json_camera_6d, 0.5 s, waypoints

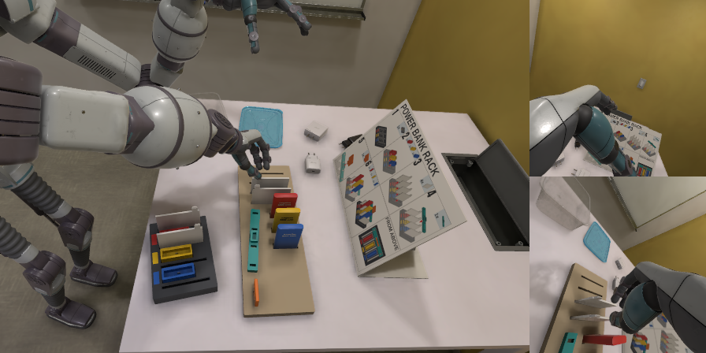R -15 -22 980, 38 71 60, 34 -71 62, 17, tips 21 39 153, 33 77 155, 9 77 154. L 37 -342 830, 46 89 -2, -87 45 -22, 119, tips 21 14 152, 30 -130 154, 6 -130 154. Base. Camera 876, 10 -67 -74
{"right": {"position": [-0.015, -0.022, 0.980], "rotation": [-0.860, 0.026, 0.510, 0.344, -0.708, 0.617], "gripper": 0.017, "thumb": [0.021, 0.039, 0.153], "index": [0.033, 0.077, 0.155], "middle": [0.009, 0.077, 0.154]}, "left": {"position": [0.037, -0.342, 0.830], "rotation": [0.188, -0.116, -0.975, -0.866, 0.448, -0.220], "gripper": 0.119, "thumb": [0.021, 0.014, 0.152], "index": [0.030, -0.130, 0.154], "middle": [0.006, -0.130, 0.154]}, "base": [0.000, 0.000, 0.000]}

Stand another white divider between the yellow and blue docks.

{"right": {"position": [0.018, -0.021, 1.026], "rotation": [-0.921, 0.298, 0.252, -0.079, -0.774, 0.628], "gripper": 0.017, "thumb": [0.021, 0.039, 0.153], "index": [0.034, 0.077, 0.155], "middle": [0.009, 0.077, 0.154]}, "left": {"position": [0.037, -0.342, 0.831], "rotation": [0.189, -0.116, -0.975, -0.867, 0.448, -0.221], "gripper": 0.119, "thumb": [0.021, 0.013, 0.152], "index": [0.030, -0.130, 0.154], "middle": [0.006, -0.130, 0.154]}, "base": [0.000, 0.000, 0.000]}
